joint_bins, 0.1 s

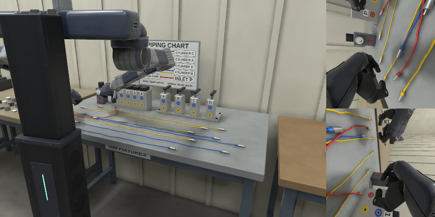R joints 5 79 -115 69 7 -11 32, 591 142 941, 72 15 -68, -10 99 11, 12, tips 18 28 106, 18 66 108, 6 44 74, -10 40 66, -21 39 60. L joints 69 81 -127 105 6 -47 48, 493 352 903, 25 54 -80, -91 42 0, 12, tips 17 -28 107, 18 -66 108, 7 -44 74, -10 -40 66, -22 -39 60. Torso joints 647. Base. Camera -701 -522 1366, 92 23 -33, 24 -97 0

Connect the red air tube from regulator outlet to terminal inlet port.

116 134 109 105 138 156 135 32 128 128 128 128 128 128 128 128 128 128 128 128 128 128 128 128 128 128 128 128 128 128 32 128 128 128 128 128 128 128 128 128 128 128 128 128 128 128 128 128 128 128
